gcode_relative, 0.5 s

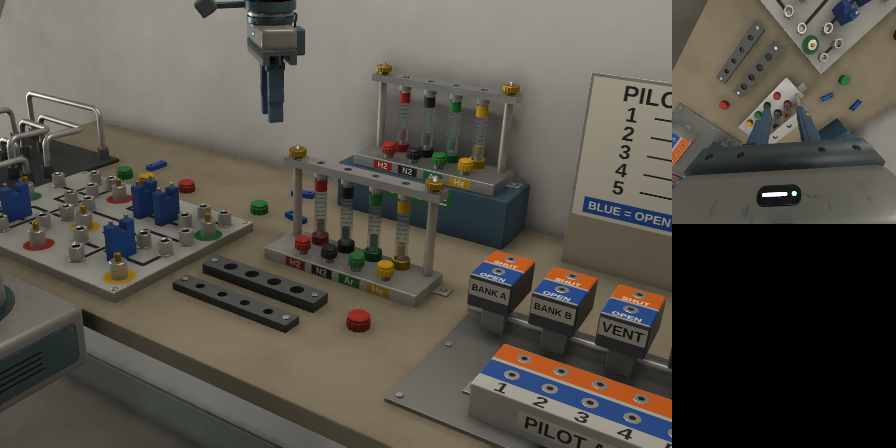R 462 -210 1089, 1 0 -100, 64 77 0, 36. Base. Camera -357 -849 1369, 77 49 -40, 55 -83 3

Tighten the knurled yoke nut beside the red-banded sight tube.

M2
